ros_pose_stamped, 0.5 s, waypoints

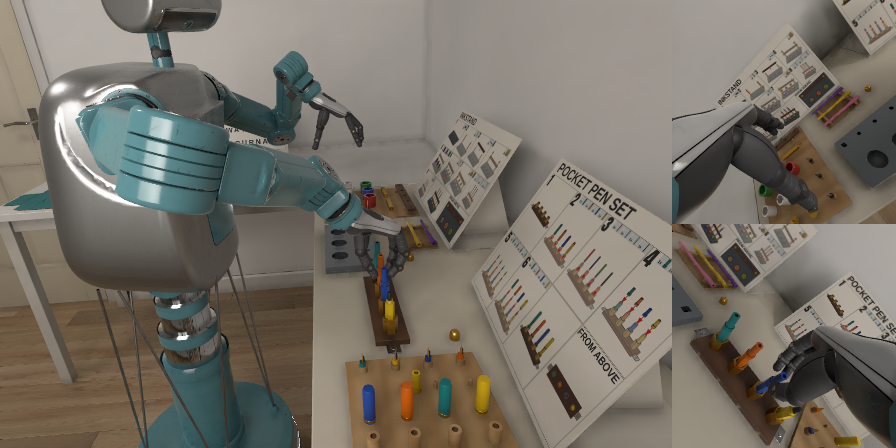R 467 -223 95, 6 1 -100, 96 26 6, 15, tips 15 32 124, 24 62 125, 6 62 125. L 409 238 225, 0 0 -100, -100 0 0, 96, tips 15 12 123, 21 -106 124, 4 -106 125. Base. Camera 388 -909 492, 0 92 -40, 100 -3 -7
right_pose: {position: {x: 0.4668, y: -0.2233, z: 0.0955}, orientation: {x: 0.608, y: 0.794, z: 0.022, w: 0.023}}
right_gripper: {position: 0.0153}
right_thumb: {thumb_x: 0.0152, thumb_y: 0.0315, thumb_z: 0.1239}
right_index: {index_x: 0.0238, index_y: 0.0620, index_z: 0.1251}
right_middle: {middle_x: 0.0064, middle_y: 0.0615, middle_z: 0.1251}
left_pose: {position: {x: 0.4087, y: 0.2377, z: 0.2254}, orientation: {x: -0.707, y: 0.707, z: -0.001, w: 0.000}}
left_gripper: {position: 0.0960}
left_thumb: {thumb_x: 0.0152, thumb_y: 0.0120, thumb_z: 0.1231}
left_index: {index_x: 0.0212, index_y: -0.1057, index_z: 0.1242}
left_middle: {middle_x: 0.0041, middle_y: -0.1062, middle_z: 0.1253}
base: {forward: 0.0000, left: 0.0000, turn_left: 0.000}

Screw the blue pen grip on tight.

right_pose: {position: {x: 0.4689, y: -0.2244, z: 0.0958}, orientation: {x: 0.393, y: 0.919, z: 0.037, w: 0.013}}
right_gripper: {position: 0.0061}
right_thumb: {thumb_x: 0.0153, thumb_y: 0.0354, thumb_z: 0.1239}
right_index: {index_x: 0.0238, index_y: 0.0544, index_z: 0.1252}
right_middle: {middle_x: 0.0064, middle_y: 0.0598, middle_z: 0.1250}
left_pose: {position: {x: 0.4090, y: 0.2382, z: 0.2253}, orientation: {x: -0.707, y: 0.707, z: 0.000, w: 0.000}}
base: {forward: -0.0003, left: -0.0005, turn_left: 0.000}
